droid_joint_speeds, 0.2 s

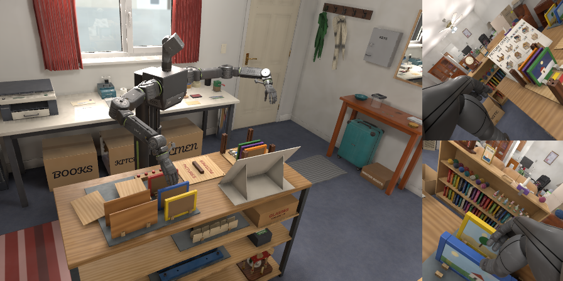R joints 102 81 -119 80 83 -37 35, 532 -553 169, 8 16 -98, 90 -44 0, 22, tips 13 22 105, 18 57 105, 4 57 105, -10 57 102, -23 59 92. L joints 96 59 -90 52 130 -67 -59, 623 422 317, 15 -15 -98, -69 69 -21, 81, tips 13 10 103, 18 -89 104, 3 -90 105, -11 -90 102, -24 -88 86. Torso joints 825. Base. Camera 1238 -1546 1079, -41 77 -48, 86 51 9

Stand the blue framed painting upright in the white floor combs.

[-0.02, 0.00, 0.00, -0.01, 0.00, 0.02, 0.00, 0.73, 0.000, 0.000, 0.000, 0.000, 0.000, 0.000, 0.000, 0.000, 0.000, 0.000, 0.000, 0.000, 0.000, 0.000, 0.000, 0.00, 0.01, 0.00, 0.01, 0.00, 0.00, 0.01, 0.00, 0.000, 0.000, 0.000, 0.000, 0.000, 0.000, 0.000, 0.000, 0.000, 0.000, 0.000, 0.000, 0.000, 0.000, 0.000, 0.000, 0.000, 0.000, 0.00]
